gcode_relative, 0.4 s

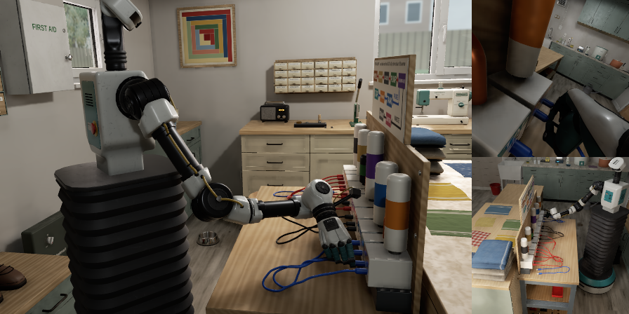R 364 -599 72, 11 -35 -93, -61 -76 21, 0, tips 18 36 106, 19 50 108, 7 45 62, -11 43 56, -22 42 50. Base. Camera -398 -1220 593, 54 81 -22, 83 -56 -4

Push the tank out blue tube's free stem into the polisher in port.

G91 G1 X-9.2 Y3.6 Z-2.8
M100 (base) 0.2 -0.3 0.1
